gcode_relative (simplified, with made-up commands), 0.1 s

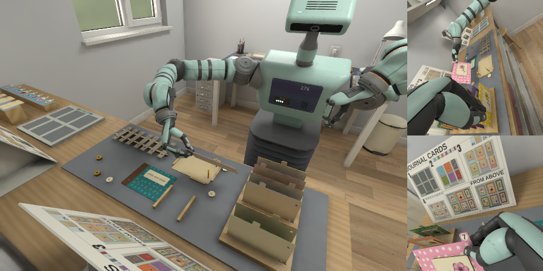R 624 -197 982, -10 91 -40, 87 -11 -48, 0, tips 14 35 103, 17 42 105, 3 41 105. L 383 126 1052, 0 0 -100, -53 84 0, 0, tips 12 -34 104, 18 -42 105, 4 -41 105. Base. Camera 979 37 1345, -72 -38 -58, -48 88 2

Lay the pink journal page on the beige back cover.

T1 G91 G1 X-4.8 Y-9.4 Z-1.9 A-0.6 B3.6 C-0.7 S0.3
